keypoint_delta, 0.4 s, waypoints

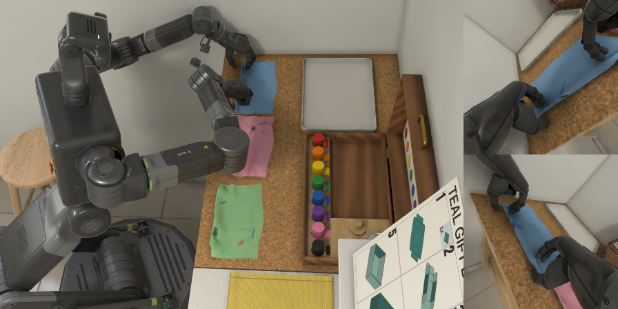R -100 1417 1394, 0 100 9, 89 -4 46, 28, tips 15 26 125, 24 68 126, 7 68 126, -10 41 66, -22 39 60. L -85 1417 1579, 5 100 8, -99 4 13, 28, tips 15 -25 125, 24 -68 126, 6 -68 125, -10 -40 66, -21 -39 60. Base. Camera 1433, -6 77 64, 100 8 0

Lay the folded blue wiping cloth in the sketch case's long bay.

R502500501514499505486501491t500510499i500491500m500491500r500500500l500500500 L504502500514499498486501502t500493499i500508499m500507500r500500500l500500499 B500500500
